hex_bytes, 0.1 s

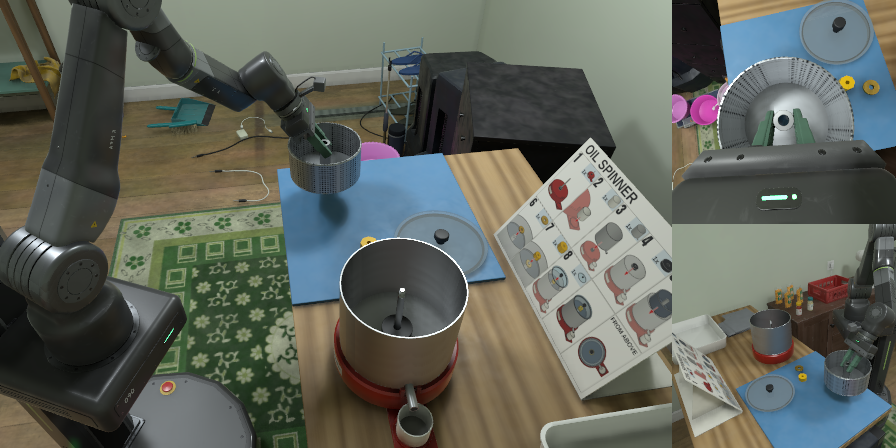R -28 687 963, 56 83 1, 2 0 -100, 26. Base. Camera 1688, 0 70 72, 100 1 0

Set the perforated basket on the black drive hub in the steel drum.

8AE8E078D7D27F384EFFF800800800
